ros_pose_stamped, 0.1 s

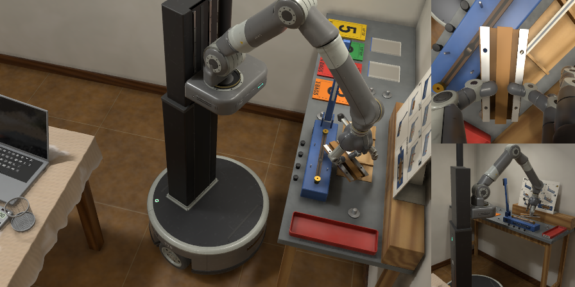R 572 62 105, -9 11 -99, 48 88 5, 15, tips 0 -21 158, 30 108 170, 0 17 160, -30 100 175. Base. Camera 921 -1196 1495, -40 54 -74, 79 61 2
pose: {position: {x: 0.5716, y: 0.0616, z: 0.1046}, orientation: {x: -0.245, y: -0.967, z: -0.041, w: 0.054}}
gripper: {position: 0.0153}
thumb: {thumb_x: 0.0000, thumb_y: -0.0215, thumb_z: 0.1578}
index: {index_x: 0.0303, index_y: 0.1079, index_z: 0.1704}
middle: {middle_x: 0.0000, middle_y: 0.0172, middle_z: 0.1601}
ring: {ring_x: -0.0303, ring_y: 0.0998, ring_z: 0.1746}
base: {forward: 0.0000, left: 0.0000, turn_left: 0.000}

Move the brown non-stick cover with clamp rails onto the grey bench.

pose: {position: {x: 0.5983, y: 0.0566, z: 0.1046}, orientation: {x: -0.106, y: -0.992, z: -0.033, w: 0.057}}
gripper: {position: 0.0008}
thumb: {thumb_x: 0.0000, thumb_y: -0.0181, thumb_z: 0.1559}
index: {index_x: 0.0303, index_y: 0.1085, index_z: 0.1701}
middle: {middle_x: 0.0000, middle_y: 0.0118, middle_z: 0.1575}
ring: {ring_x: -0.0303, ring_y: 0.0994, ring_z: 0.1748}
